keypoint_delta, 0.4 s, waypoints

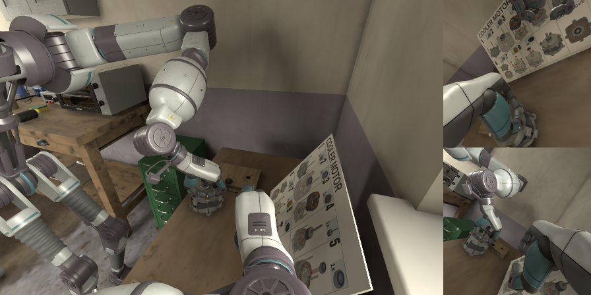R 46 365 295, 7 82 56, 10 -57 82, 19, tips 24 31 133, 25 86 135, 8 54 93. L -66 456 479, -1 99 17, -99 0 -10, 0, tips 27 -45 134, 28 -70 136, 9 -55 79. Base. Camera 535, -2 51 86, 100 4 0

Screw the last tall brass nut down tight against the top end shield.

R500501499t500499500i500500500m500501500 L501500500495500500504500501t500505500i500496500m500500501 B501500500
